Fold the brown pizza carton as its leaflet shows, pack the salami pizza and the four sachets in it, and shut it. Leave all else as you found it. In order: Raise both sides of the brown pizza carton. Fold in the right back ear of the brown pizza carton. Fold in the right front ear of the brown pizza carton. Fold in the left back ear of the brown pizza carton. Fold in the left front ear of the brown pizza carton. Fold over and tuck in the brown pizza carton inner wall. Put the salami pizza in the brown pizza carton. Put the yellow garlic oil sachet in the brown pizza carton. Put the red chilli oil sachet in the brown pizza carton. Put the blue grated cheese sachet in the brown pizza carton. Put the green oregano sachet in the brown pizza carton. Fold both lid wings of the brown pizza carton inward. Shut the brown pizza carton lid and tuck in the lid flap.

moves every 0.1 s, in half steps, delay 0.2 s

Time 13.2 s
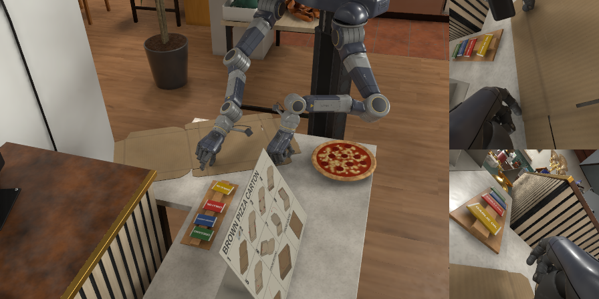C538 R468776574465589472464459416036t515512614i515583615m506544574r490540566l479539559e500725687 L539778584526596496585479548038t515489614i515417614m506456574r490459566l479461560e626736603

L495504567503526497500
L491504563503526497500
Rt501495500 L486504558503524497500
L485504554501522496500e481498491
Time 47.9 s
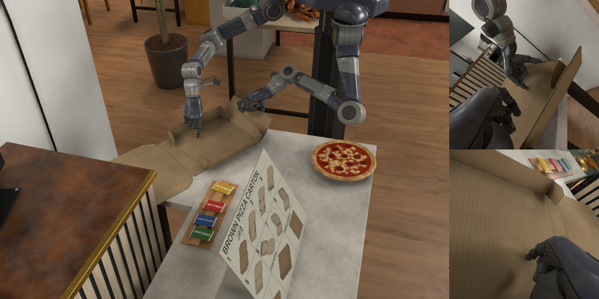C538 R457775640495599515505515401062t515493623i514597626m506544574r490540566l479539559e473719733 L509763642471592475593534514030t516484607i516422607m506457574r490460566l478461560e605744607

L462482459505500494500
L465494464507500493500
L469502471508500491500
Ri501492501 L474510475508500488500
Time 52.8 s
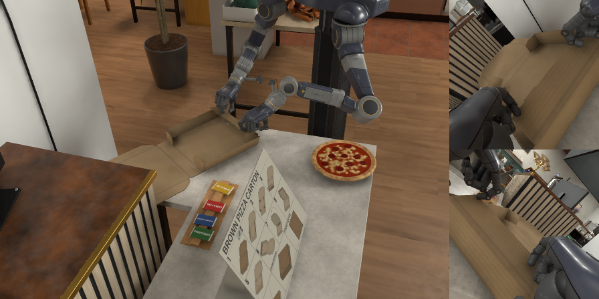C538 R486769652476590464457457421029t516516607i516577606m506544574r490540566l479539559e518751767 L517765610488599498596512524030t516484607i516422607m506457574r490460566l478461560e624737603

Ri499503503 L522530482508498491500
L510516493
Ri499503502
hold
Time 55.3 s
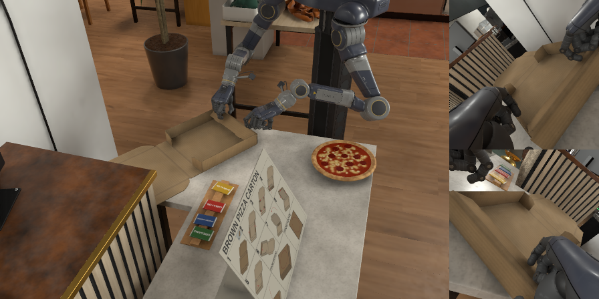C538 R486772651500598481449484416030t516516607i516579608m506544574r490540566l479539559e508751757 L514764618470595492592531523030t516484607i516422608m506457574r490460566l478461560e627748618

L481526523510500490500e466508501
Ri500498501 L486528509512500487500
Rm500499501 L489528498512500484500
L487522493512500484500
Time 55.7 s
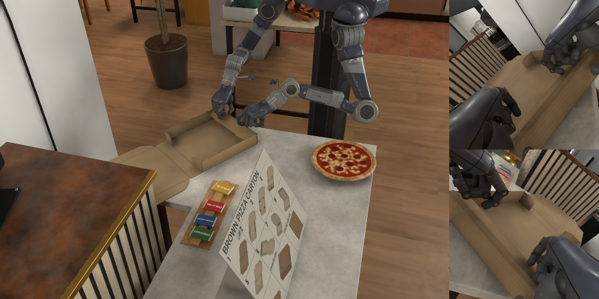C538 R486772651500598481449484416030t516516607i516579608m506544574r490540566l479539559e508751757 L509769625474597498594525524030t516484607i516422608m506457574r490460566l478461560e620750618

L493512496507500490500
hold
hold
R490514499510498490500t500504500i500500501m500500501 L491512495508498488500t500497500
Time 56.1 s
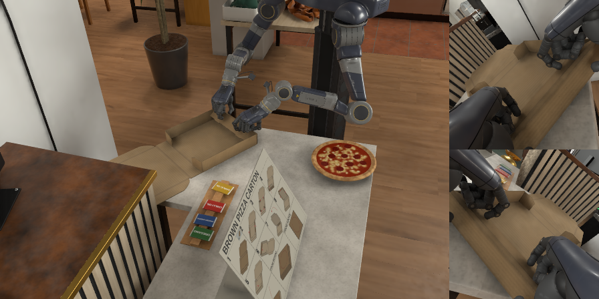C538 R486773651500598482449484416029t516516607i516578608m506543574r490540566l479539559e508751757 L507773624483598505595516526030t516484607i516422607m506457573r490460566l478461560e615749615

R479516494516498480500t501505499i500501500 L481514491516498480500t500495499
R483518495520498475500 L484514493518500475500
R497512500519500474500t501503500 L496512499518500475500t501496499
R504508504518500475500t499503499i501495499 L506508503519500477500t500501500
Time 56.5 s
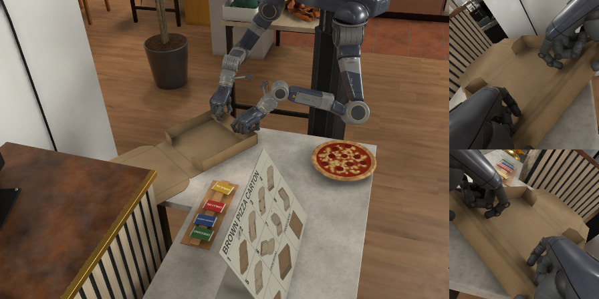C538 R484775651509599489449495414026t517520607i516579608m506543574r490540566l479539559e500747753 L505774623492599512596504527026t516481606i516422607m506457574r490460566l478461560e607745609

R506508505519500477500m500500499r500500498l500500499 L507506504518500478500t500498500i501504499m500500499r500500499l501500499
R506508505518500478500t499503499i501494498m500500498l500500498 L506506505515500478500t500498500r500500498l501500498
R507506504515498481500t499504500m500500497r500500497 L506506505514500483500t500497499i500504499m500500498
R507504504511498486500i500496499r500501498l500501498 L507504504511500488500i500503500r500500498
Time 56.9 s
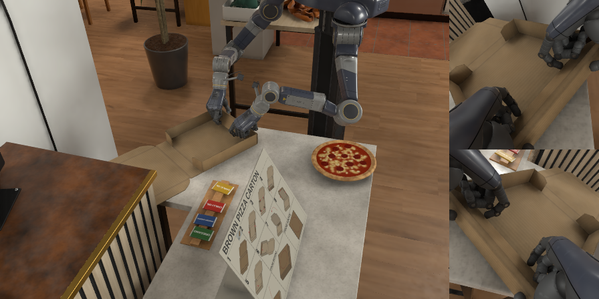C538 R485776652526596503449516415024t517521606i516576607m506543573r490540565l479539559e493743747 L506776624510596525595484526025t516480606i516424607m506457573r490460565l479461559e600741605

R507500507505500491500t500505500i500496500 L507502504505500491500t500498500
R506500505500500500500t501505499i501496500m500500499r500501499 L507500504500500500500t500498500e501496496
R506498505496500507500t501506498i501494499l501500499 L507498504495500509500t500497500i500503500
R507498504492500512500t501507498i501494499m500500499r500500499 L507498504490500513500m500500499
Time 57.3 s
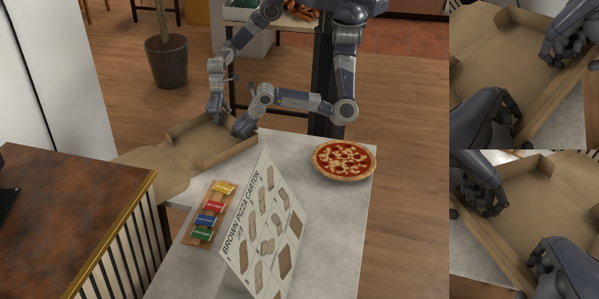C538 R486777653535593509451526416020t516524606i517574607m506543570r490541563l478540557e492742746 L507777625518593531593474525021t516477606i517427607m506457572r490460563l479461558e599740604

R507498504489500514500i501493498 L506498505489500514500t500497500i500503500l500499499
R506498503490498513500t501508498i501493499m500500499r500500499e518510519 L504498504490500513500t501496500i501504500m500500499r500499499
R506500505492498512500t501509498i501493499l500500499 L503498506490500510500t501496499i501504499m500500499
R507500510t501510497m500500499 L506500511t501495499i501504499m500500498r500499498l500500499
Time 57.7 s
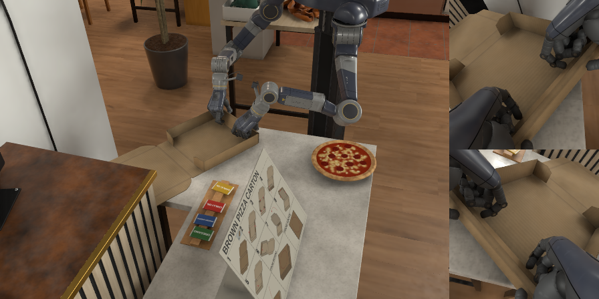C538 R487777653526597502449516415016t517526606i517570606m506544569r490541562l479540556e496745750 L508776626509597525595485526017t516475606i517430607m506456571r490460563l479460557e604743607

R508500515499498501500t500510496i501493498r500500499 L509500520499498501500t500494498i500504499l500500498
R508500521t500511496i501493498 L511498524500496500500t500494498i500504499m500500498
R509500525500496500500t501512496i501492498m500499499 L512498528t501493498i501505499
R511500524t501513495i501492498m500499498l500500499 L512500525500498500500t501492498i501505499r500500499
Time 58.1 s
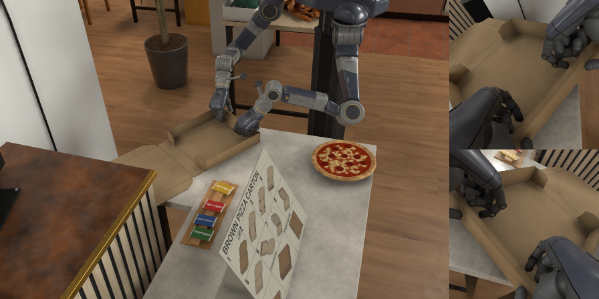C538 R487777655522597500450511414011t518529605i518566606m506545569r490541561l479540555e499747753 L509776628505598522595489528012t517472605i518434606m506456569r490459561l479460555e606745609

R510500518500498500500t501514495i501492498r500501499 L509500522500496500500t501491498i500505499
R506500508t501515494i501492498 L506500514t501490497i500505499
R503500503499498501500t501516493i501492497 L502500507499500501500t502489496i501505499
R501500501492500509500t502516492i502491497 L502500504493500510500t502489496i501506499
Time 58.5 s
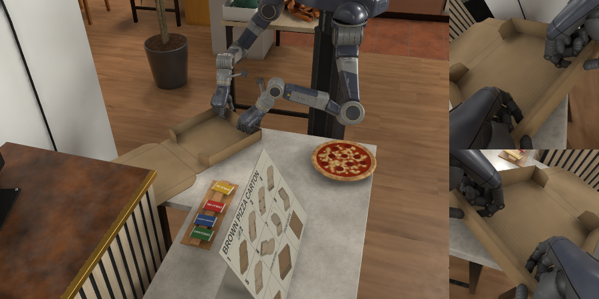C538 R489777660522597500452511413006t518532606i518561606m506545569r490541560l478540554e502748756 L511776633505597522595489530007t517469605i518439605m506455569r490459560l479460555e607747611

R503498500488500516500t502516491i502491496m500499498r500500499l500501499e530512520 L502498504486500517500t501488495i501507498e525512515
R503498500489500514500t502517491 L502498504488500513500t501486494i501507497
Ri501491495m500499498 Lt501485493i501508496
R501500499505500491500t502517490 L499502501508500491500t501485492i501508496m500501498l500500499
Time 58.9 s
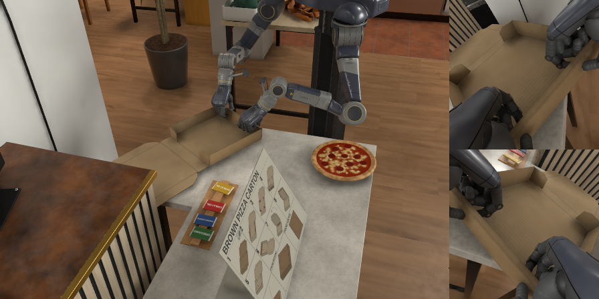C538 R489776660516599495452503412004t518534606i519559606m506546569r490542559l478541554e507750760 L511776633497599516595498531004t518467606i519442606m506455569r490459560l479460555e611748614

R500502497515500481500t502520489i502488495r500500499 L499504501516500480500t502484492i502509496r499500499
R500502497514500483500t502520488i502489495 L499502501514502483500
R503502497508500491500t502521488i502488495m500499498 L500502503507502490500i502510496
R504502501497500506500t502521487i502487494l501500499 L502500504496500504500t501483491i501510495
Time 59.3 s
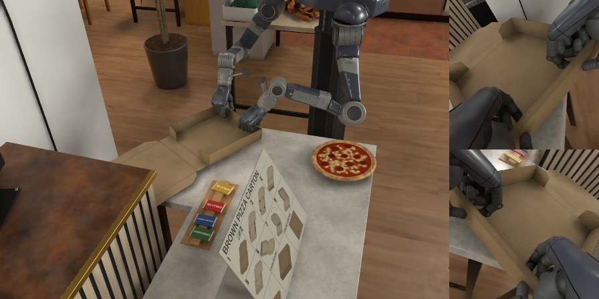C538 R489776660523597501452512413002t518535606i519558606m506546569r490542559l478541553e501747756 L511776633505597522595488530002t518466606i519442605m506454569r490459560l478460554e606746610

R504500501486500517500t502522486r499501499 L503500506486500517500t501483490i501511495m500501498r500499499l501499499
R506500500488500513500i502486492 L502500504489502514500
Rt499523484i498484489m500499498 L500500503495502506500t501481489i502511494
hold
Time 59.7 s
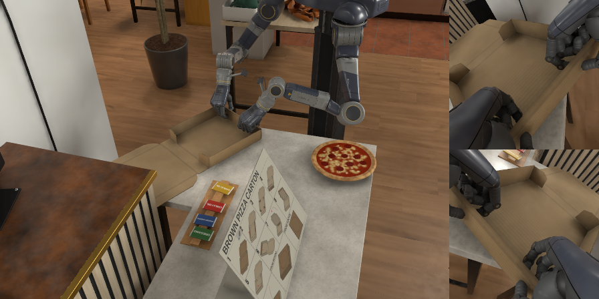C538 R488776660518598497451506413003t522535606i524559608m506546568r490542558l479541552e506749758 L511776633500598519595494530002t518466606i519443606m506454568r490458559l478459553e609748613

Rt501524483m501499498r500500499 Lt502480488i503512493m500501498r500500499
Rt501519488i501488493m500500499 L497500503500500500500t501484491i502509495m500500498
R503504497505500494500t500507497i500496498 L497502503505500491500t500494497i500503498m500500499
R503504497514500485500t500499500i500501500m500499500r500500501 L500504503512500484500t500501500i500499500m500501500r500500501
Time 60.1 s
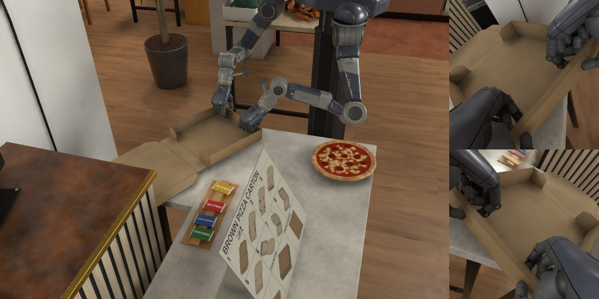C538 R489776660518598496452505413002t519535606i520558607m506547567r490543557l479541552e506749758 L511776633499598518595495530002t518466607i519443606m506454568r490458558l479459553e609748613

R503506497518498481500t500497500i500502500m500499500 L500504503515500481500t500503500i500498500m500501500
R504502498515498484500t500496502i500504501 L500500503514502483500t500504500i499497500
R503480500504494496500t500496501i500504500 L502480504504506496500t500504500i499496500
R503458503492488506500t498488499i499513500m500499503r500500502l500499503 L503458503495512509500t499511500i498487501m500501503r500500502l500501502
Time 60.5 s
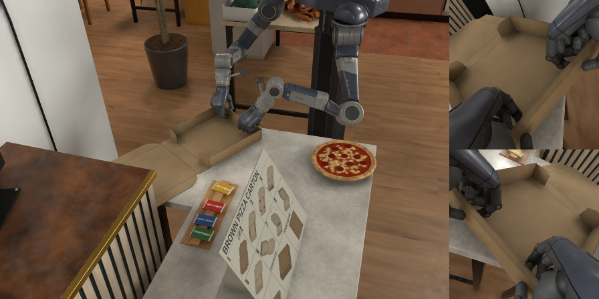C538 R489777660529596505453519413006t519533607i519560607m506547567r490542558l479541552e498746753 L511777633510596527594482529006t518468607i519441606m506455568r490458559l479459553e604745609

R503450508488482513500t496479502i497523503m500499504r500500503e489486517 L508450500489520514500t497521503i497476505m500502504l500500503e509484481
R502452513488476516500t496476509i496533514m500499504r500498506e486482520 L513452498488526516500t497525511i497465515l500501503e515482478
R501458520489464517500t496475516i497523516m500498504l500500502 L521458495485536513500t497525516i499479517m500500503r500500502l500500503e522480477
R499464530491452519500t501489513i499515511r500500502 L531464493483546512500t499509513i500496511m500500503e526478475
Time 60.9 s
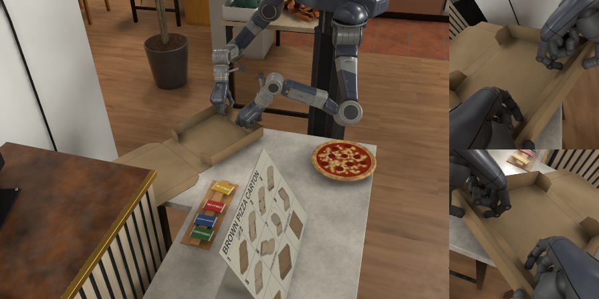C538 R489769661523597503462512408031t517516609i517579610m506545570r490542561l478540555e496744756 L512768633507597522597488519031t517485609i516422610m506456571r490458561l478459555e605742606

R498468540494444521500t502499506i500499505m500499502r500500502l500500502 L538468492482556510500t501499505i501505504r500500502l500500502e533474474
R500472541495444523500t500504502i500493502 L541472492480556509500t500495501i500504501r500500502e532472475
R502482527498464514500t499503500i500492500l500500502 L527482495486536506500
R502494510i500495500r500499501 L511494500l501500501
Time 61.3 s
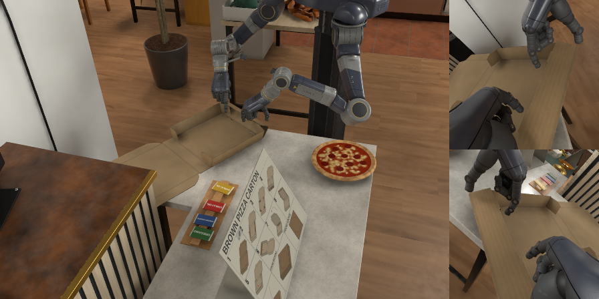C538 R488761668507600503497503400054t517501624i515598625m506544574r490541565l478540557e494738764 L518761631504600507599497483050t516498624i515409625m506457574r490458563l478460558e612737601

Lr500501501
Rl501500501 Ll500501501
Lr500501501l500501501
Lr500501501
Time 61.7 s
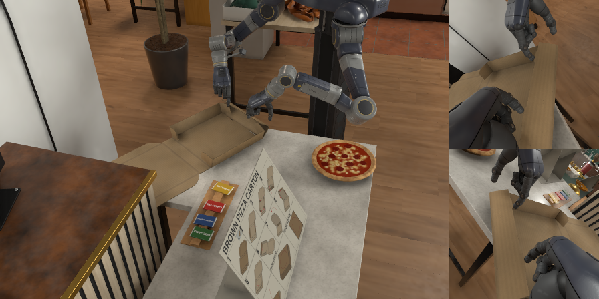C538 R488760670503600503507502400049t515503624i515591625m506544574r490540566l478540558e493738765 L521759631502600502596498473049t515497624i515409625m506457574r490459565l479460559e613736600

R504498501l500499501
L503500500
hold
hold
L501498501
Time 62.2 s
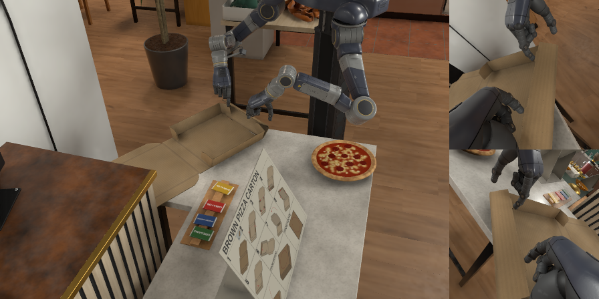C538 R488760670503600503507502400049t516503624i515591626m506544574r490540566l478539560e493738765 L521759630503600502596498473049t515497624i515409625m506457574r490460566l478461560e613736600

hold
Le501486490
Le503466473
Le505452463
Le505448463
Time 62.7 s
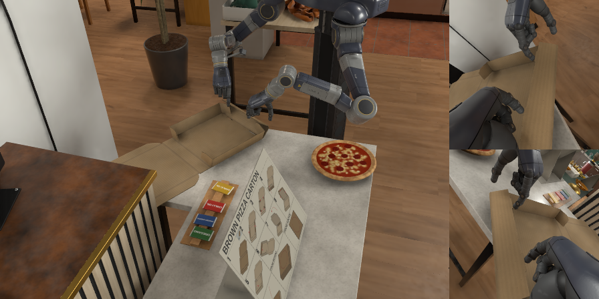C538 R488760670503600503507502400049t516503624i515591626m506544574r490540566l478539560e493738765 L521759631503600502596498473049t515497624i515409625m506457574r490460566l478461560e614733597

Le502446466
Le499462477
hold
hold
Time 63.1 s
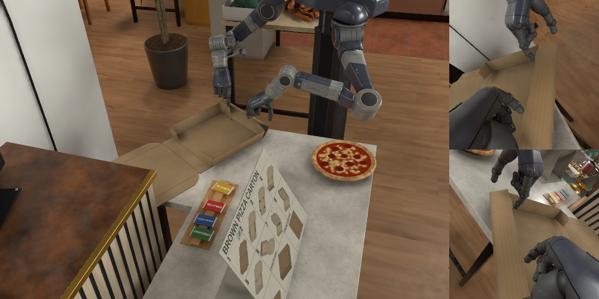C538 R488760670503600503507502400049t516503624i515591626m506544574r490540566l478539560e493738765 L521759630503600502596498474049t515497624i515409625m506457574r490460566l478461560e614723590

R499478499500498500500t499495500i500504500 L501480501t500499499i500503496
R490462490501496501500t499487500i500512499 L502464504500502503500t501493494i501512483
R465476470504488501500 L503472514503502511500t501488485i501512483
R440498449509480503500t500493499 L505490521508502521500t501489484i500503492
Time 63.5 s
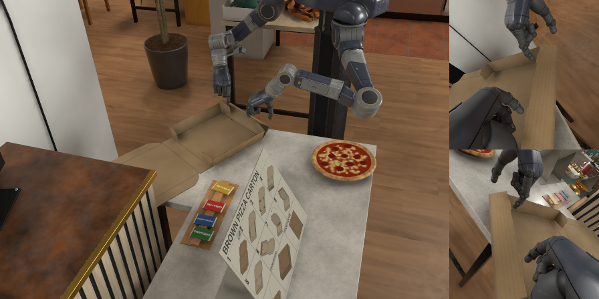C538 R487755669502600503509503400058t515497625i515597626m506544574r490540566l478539560e490735763 L521756631502600502596499473043t515495623i515416620m506457574r490460566l478461560e614721590

R426512439510476504500 L505508530512504531500t499497491i500501496
R420518433510476504500e448450418 L507518537514506535500t499501499i500500499e574558559
R419520432510476504500e455446411 L508522541514506538500t500498501i501505497m500500499r500500499l501500499e577552567
R422520434509474505500 L505522541514504538500t501498498i500500499m501500500r500500501l501500500e573538563
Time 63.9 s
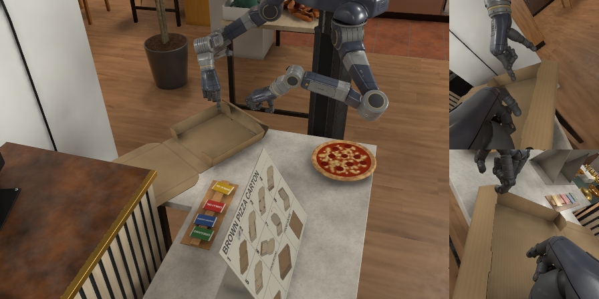C538 R472757657500599511525511404068t515490624i515603625m506544574r490540566l478539560e477725748 L521756637482598511593521471031t515486609i516422608m506457574r490460566l478461560e626731598

R435530447509478505500 L504526534512504534500t500496499i500504499m500500499r500500499l500500499e557520548
R451542459506484505500 L501530525511504527500t500500498i500498500m500500501r500500501l500500501
R471556478 L498532514508502518500
R490562493 L497536506503500511500
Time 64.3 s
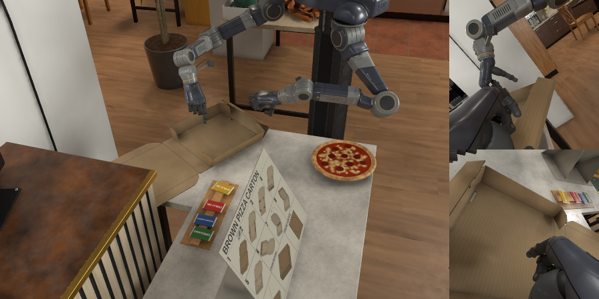C538 R457764644495598517540518410068t515490624i515603625m506544574r490540566l478539560e473717729 L520762645459589520584546471027t516483608i516424607m506457574r490460565l479461559e638736609

R500554503 L496538502t500501499
R503538503 L496536499l500500499
R507522504500510503500 L497522497
R513508504499520504500
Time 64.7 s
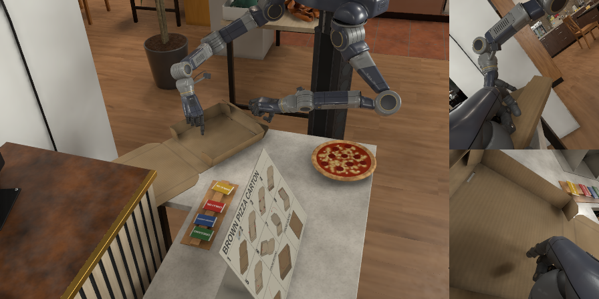C538 R456775643494598517540518410070t514489623i515603624m506544574r490540566l478539560e475721727 L519770645454586521582550472030t516484607i516422607m506457575r490460566l479461560e639735608

R514508505499524504500t501502501
R513508504502526504500t502502501i500501500e504510523
R516508504502526504500t502503501e502506518
R516508504502526504500t503503501
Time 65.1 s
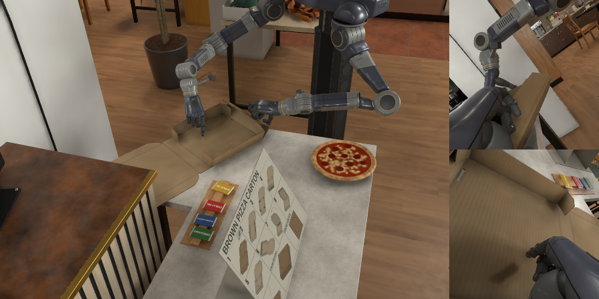C538 R458775644494599516525517405070t513488623i515602625m506544574r490540566l478539560e476724732 L519771645454586521582550472030t516484607i516422607m506457575r490460566l479461559e638735608

R516508504502526504500t503503501 L491500495
R514508505503524506500i500502499 L481500485
R510508504502516504500i499502499 L477496481
Rt504503501 L478494482
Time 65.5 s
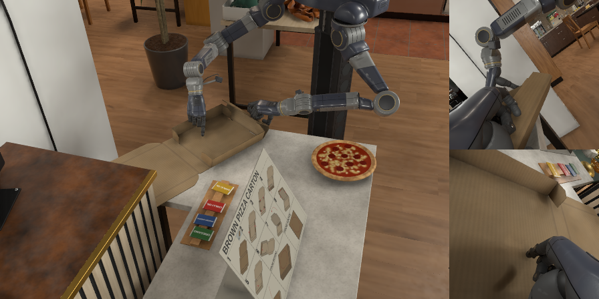C538 R460775644494599516507516402069t513490623i516604624m506544574r490540566l478539560e477726736 L517771643454586521582550472030t516484607i516422607m506457575r490460566l479461559e636735607

Rt506503501 L480494484
L481494482
Rt507503501 L481494482i499500501
L483494486
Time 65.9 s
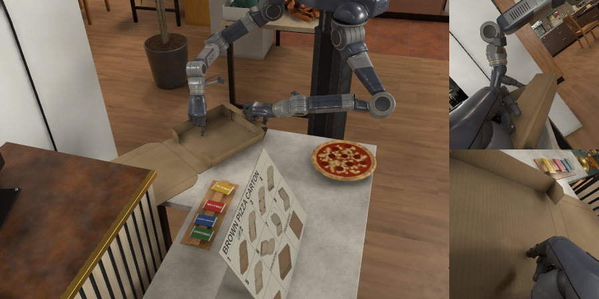C538 R461775644494599516505516401068t513490623i516604624m506544574r490540566l478539560e478727737 L512770639454586521582550472030t516484607i516422607m506457575r490460566l479461559e632735605

Ri499500500 L488494492
Rt504503500 L494496497t499499500
hold
hold
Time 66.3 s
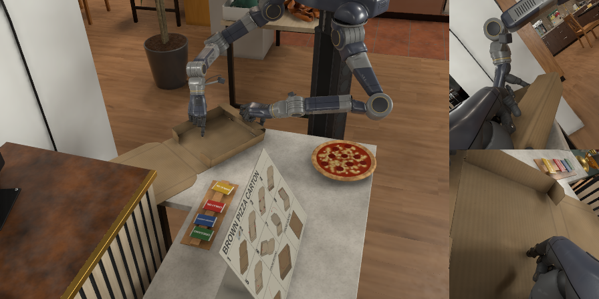C538 R461775644494599516505516401068t517492624i515605624m506544574r490540566l478539560e478727737 L510769637455586521582550472030t517485607i516422608m506457575r490460566l479461559e630735604

R503506503i500498500 Li500500499
Rt501501501i500498501
Rt500501500i500497501 L500500500
L500502497496496493500
Ri500496501 L500504494492490485500t498498499
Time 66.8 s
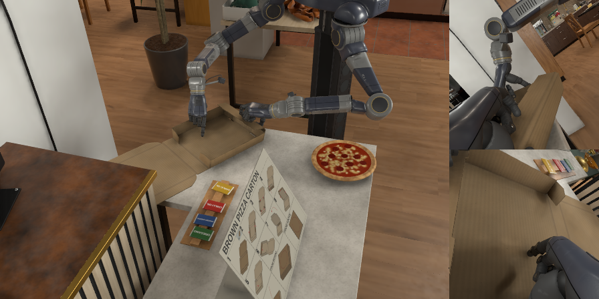C538 R461775644494599515504516401067t517493624i514606624m506544574r490540566l478539560e478727737 L510769637454586521582550472030t517485607i516422607m506457575r490460566l479461559e630735604

Rt500501500 L496504496490482482500t498499499
Ri501495502 L493506496488476481500
L491506495487474482500i500501501
Ri501494502 L491506495487474485500
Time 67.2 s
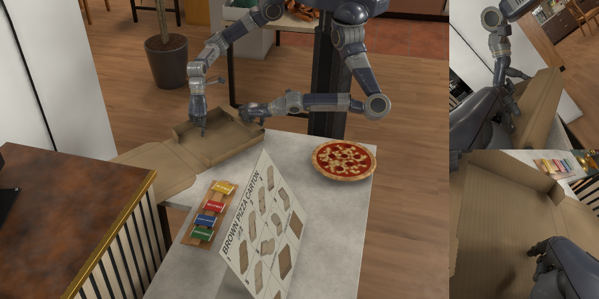C538 R461775644494599515504515401066t517494623i514606623m506544574r490540566l478539560e478727737 L509769636462592512589540477029t515483607i516421607m506457575r490460566l479461559e626740607

Rt500501501i501494502 L494508497490478488500t501501500
Rt500501500 L497508497493482490500i500501502
Ri502493502 L500506497496490493500
L501506499
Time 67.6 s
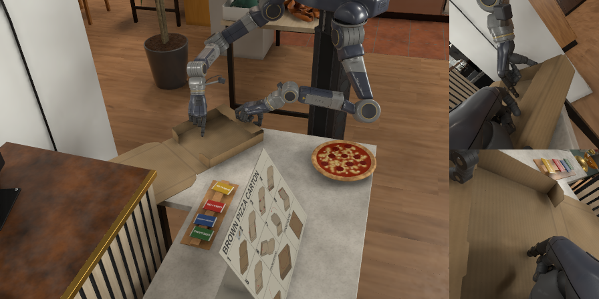C538 R461776644494599515504515401066t516493623i515605624m506544574r490540566l478539560e478727737 L508770635470595499595530491029t515483607i516422606m506457575r490460566l479461559e621749617

Rt500502501
Ri501492503 Li499501501
hold
Rt499502500i501491503
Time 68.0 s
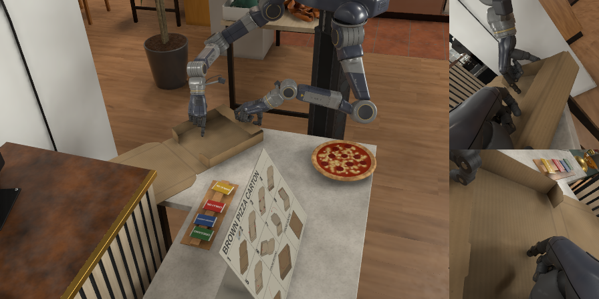C538 R461775644494599515504515401066t516494623i515605624m506544574r490540566l478539560e478727737 L508770634471596497596529494029t516483607i517422607m506457575r490460566l479461559e621750618

Rt499502501i501493502 Li499501502
R500484506t499504502i500490502
R499450510t500503501i500487501
R498424511501502501500t500501500 L503508500
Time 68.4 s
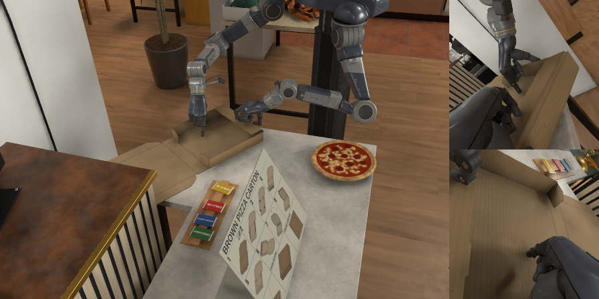C538 R461775644494599515504516401064t515493624i515601625m506544574r490540566l478539560e477727737 L508770634471596497596529494029t516483607i516422607m506457575r490460566l479461559e621750618

R503424514499504501500t500497499e482468510
R516438515492510500500i500494489 Li499500501
R530456517484514502500t500498500i500490484
R545478523477520504500t500501500i501491485 Li499500501
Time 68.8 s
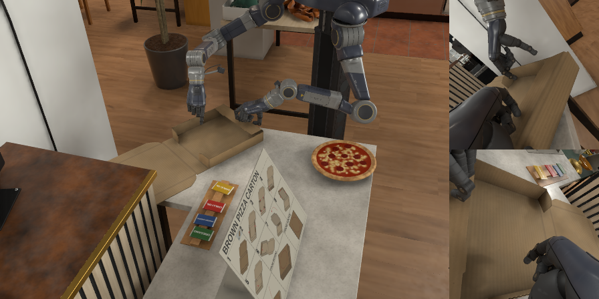C538 R461761647493599515501515401057t515494624i515589626m506544574r490540566l478539560e475722741 L508770634471596497596529494029t516483607i516423608m506457575r490460566l479461559e621750618

R560496526470526505500t501523502i501490503m500500499r500501498l501500498
R570506528466530507500t500504500i500502502m500500501r500501500l501500500
R574508526465530508500t500505499i500500495e601588562
R570508525466528507500t500502493i500504493r500500501l500500501e616584552
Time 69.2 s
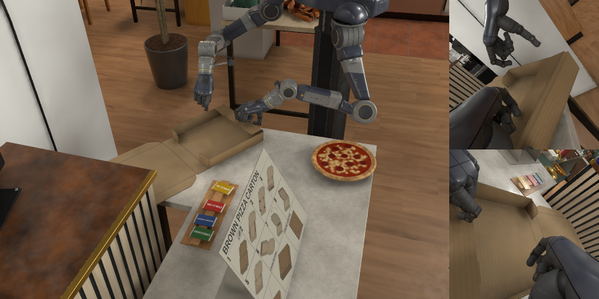C538 R472757652491600497484495401041t515504626i516576616m506544573r490540565l479539559e486735754 L508770634471596497596529494029t516483607i516423608m506457575r490460566l479461559e621750618

R562508522470526505500t500508488i500500494e626574539 Li499500501
R554508518473524505500t501514485i500499500e614550539
R547514514476522505500t502521494i502487495m500500497r500500498l500500498e582518544 Li499500501
R540524513483518503500t499497502i500500499m501500500r500499500l501500500e550498547
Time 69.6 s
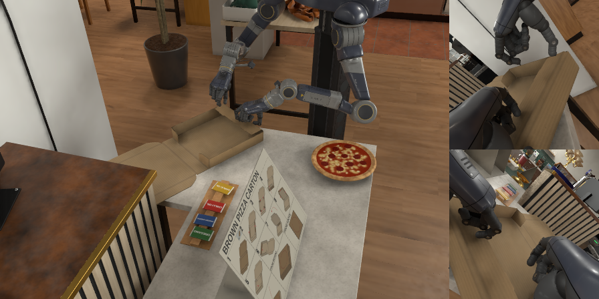C538 R486759656484595475465470411036t516510617i516578608m506544575r490540566l479539560e512751764 L508770634471596497596529494029t516483607i516422608m506457575r490460566l479461559e621750618

R524536506493510499500t500497496l501500500e514490535 Li499500501
R506546500500502494500t500495493m500500501r500500501l500500501 L503506500
R494544495505500491500 L511492497500500497500
R490532490510500490500t500500497 L524478489498498496500
